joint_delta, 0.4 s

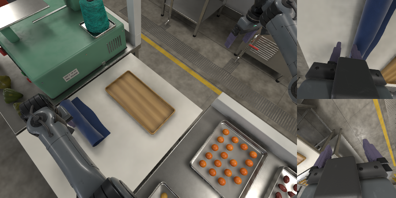R joints 22 6 16 77 -2 -99 -15, 537 -395 192, 0 0 -100, 0 -100 0, 94. L joints 10 6 26 71 -5 -83 3, 443 449 64, -1 0 -100, 41 -91 0, 33. Torso joints 652. Base. Camera 163 219 714, 40 -19 -90, -36 -93 4

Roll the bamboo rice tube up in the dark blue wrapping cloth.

L505486458497520509523500 B500500500
